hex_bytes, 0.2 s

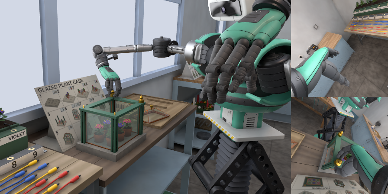R -146 339 1280, 1 100 0, 73 0 -69, 31, tips 15 24 124, 24 69 125, 7 70 125, -10 40 66, -22 39 59. L 150 100 438, 0 100 -1, 82 0 58, 96, tips 15 12 123, 21 -106 124, 4 -106 125, -13 -107 122, -28 -104 102. Base. Camera 550, 1 26 96, 100 -5 0

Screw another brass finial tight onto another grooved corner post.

8098038057FE7FE88EC5180081A8008007E68008007C7800800800800800800800800800800800800800000800800800800800800800800800800800800800800800800800800
